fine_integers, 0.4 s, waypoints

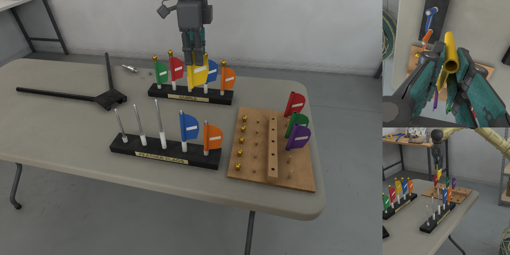R 791 -148 1103, -2 -2 -100, 75 -66 0, 15. Camera 235 129 1394, 68 -31 -66, -45 -89 -5
79095,-14803,110332,28541,12871,-358,1457

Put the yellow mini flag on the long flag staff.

81739,-4308,110779,28546,12873,-305,0
